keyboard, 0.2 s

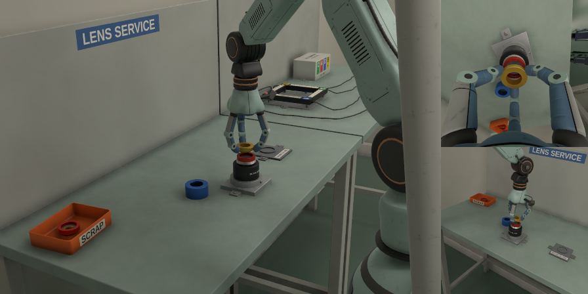R 53 476 1271, -1 100 0, 17 0 -99, 41, tips 0 -29 146, 24 14 147, -24 14 146. Base. Camera 590, -1 35 94, 100 2 0

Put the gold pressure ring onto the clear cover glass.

> d2 f2 w4 x15
